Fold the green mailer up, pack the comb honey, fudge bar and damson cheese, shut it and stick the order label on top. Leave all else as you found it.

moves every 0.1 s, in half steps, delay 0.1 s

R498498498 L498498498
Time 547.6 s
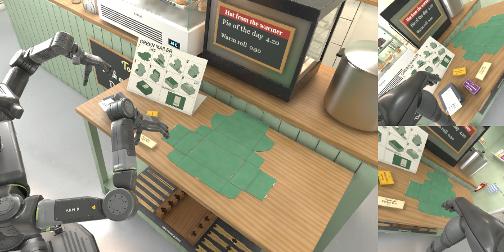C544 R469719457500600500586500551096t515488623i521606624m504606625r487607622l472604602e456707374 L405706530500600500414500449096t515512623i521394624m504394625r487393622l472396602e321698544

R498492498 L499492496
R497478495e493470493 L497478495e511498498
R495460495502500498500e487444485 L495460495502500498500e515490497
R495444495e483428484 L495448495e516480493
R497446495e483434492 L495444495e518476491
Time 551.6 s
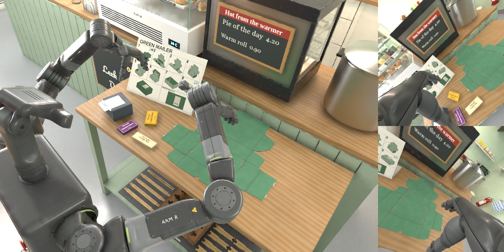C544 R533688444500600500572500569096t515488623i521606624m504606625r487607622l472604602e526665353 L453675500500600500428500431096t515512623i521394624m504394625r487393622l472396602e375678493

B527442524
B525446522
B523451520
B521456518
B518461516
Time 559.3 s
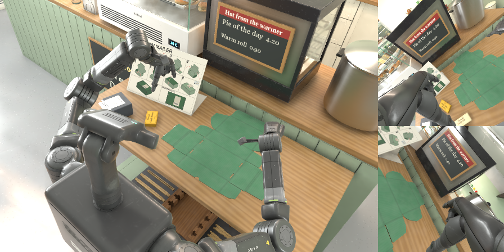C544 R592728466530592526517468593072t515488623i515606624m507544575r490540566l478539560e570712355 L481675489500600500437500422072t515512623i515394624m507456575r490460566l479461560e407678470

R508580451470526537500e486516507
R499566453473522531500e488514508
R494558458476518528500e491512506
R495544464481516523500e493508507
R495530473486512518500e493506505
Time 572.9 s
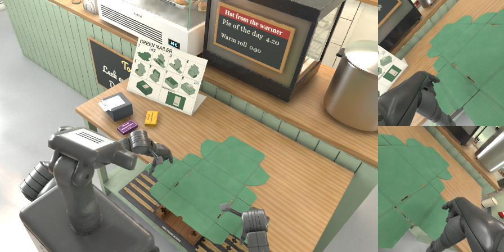C544 R564763388496600492547509588070t515488623i516601625m507544575r490540566l478539560e559730294 L480763456493600494426491434071t515512623i516396624m507456575r490460566l479461560e392740429

R479496534502472500500 L511508488503520496500t500490501i500510501
R473496543502462500500 L511512484503526495500t500488501i500512500
R471494543504462499500 L512510482502526492500t500489499
R467496542504462501500 L512510482502526492500t500489494i500509490
R467496540504462501500 L510510480501526494500t500488487i500512483
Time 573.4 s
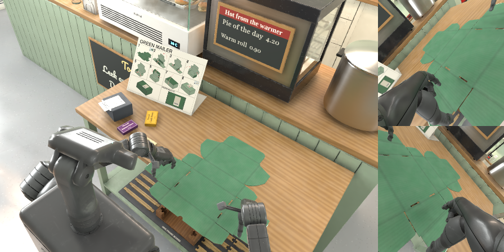C544 R559762397498600493523507597070t515488623i516601625m507544575r490540566l478539560e560730300 L483765453496600497415495448049t515498624i516410625m507456575r490460566l479461560e390740429

R469496541504462501500 L510512480503526495500t500489484i500510484
R471496541504464501500 L510512480503526495500t500496491i500502493
R469496541504464501500 L509512477502526492500t500498496i500499500
R469496541504462501500 L508510473502526492500t500495499i500503500m500500498r500500499l500499499
R470496539502462500500 L506508469502526492500t500498498i500502499m500500499r499500500l500499500
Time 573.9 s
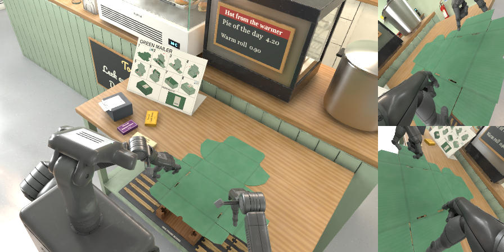C544 R551762408499600495490505599070t515488623i516601625m507544575r490540566l478539560e560731310 L486769448501600499405501469032t516485609i516421609m507456575r490460566l479461560e388740428

R467494540504462501500 L506508462504526493500t500496499i500504499r500500499l501500499
R467494540504462499500 L502506451502522490500t501490497i502509496m500500497r500500497l501500498
R470496539504464499500 L498504438502520490500t500501499i500499499m500500501r500500501l501500500
R470496539504464501500 L494502429502516490500t500504500l500500501
R470496539504462501500 L493500425502512490500r500500502
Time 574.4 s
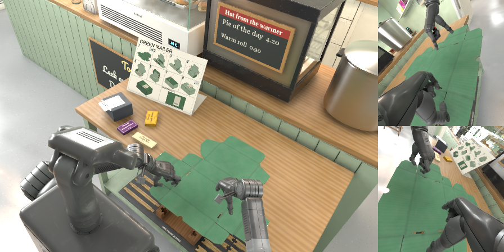C544 R543761418500600498457502590070t515488623i516601625m507544575r490540566l478539560e558729322 L487771436509600501401509489023t516479606i517427607m507456573r490460565l479461559e384740425

R469498541502462500500 L490500427500508488500
R472506539502464500500 L489502432501506486500
R478532530502472500500 L489508443502502482500
R484554519502482500500 L493514454500498480500
R493550507502492500500 L498522471500496478500
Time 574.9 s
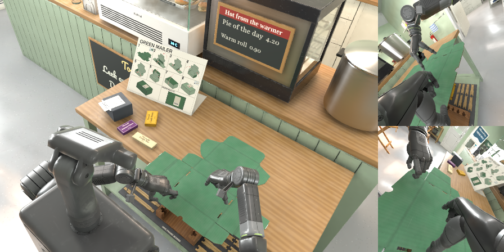C544 R536766428500600499433500574070t515488623i516601625m507544575r490540566l478539560e554728336 L485772420521598502402521495029t516483607i516423607m507456575r490460566l479461559e376743417

R498530502 L503524486501494476500
R500518498 L508524500502494478500
R500516498 L517518508502494482500
R500518498i499505498 L526510513500496488500
R500522498i499506498 L533500519499496494500
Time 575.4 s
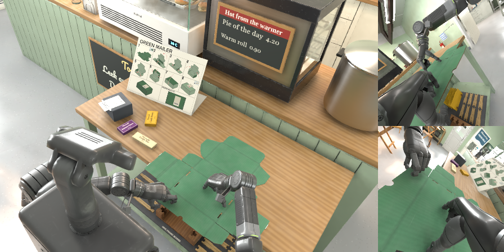C544 R535772429499600501431499573071t515487623i516601625m507544575r490540566l478539560e552730337 L488777418538592504408539490029t516483607i516423607m507456575r490460566l479461559e370746407

L531472521498496508500
R503522496i500507498 L525446519498494518500
Rt500503501i500507498 L521432525498490522500
Rt501503501i501505498 L526434532498486518500
L534440544500480512500t499498499
